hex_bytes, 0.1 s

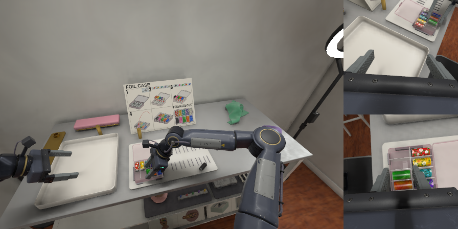R -107 603 370, -54 83 -13, -23 1 97, 48. L -389 500 335, 60 64 47, 62 0 -78, 110. Base. Camera 1415, 0 61 79, 100 0 0

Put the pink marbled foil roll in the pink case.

7F38317C07B38008778F3800800800800800800000800800800
